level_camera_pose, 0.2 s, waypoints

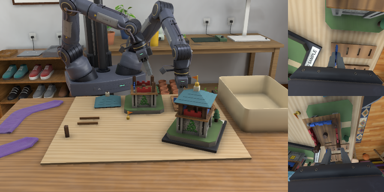R 19 406 1279, 33 94 -1, 1 0 100, 31. L 165 521 1209, 1 100 0, -1 0 100, 5. Base. Camera 588, -1 38 92, 100 2 0
R505601570533594499501500600031 L541630552501600500499500600005 B500500500

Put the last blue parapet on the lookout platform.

R495603561531595496512500599031 L537621554501600500521500598000
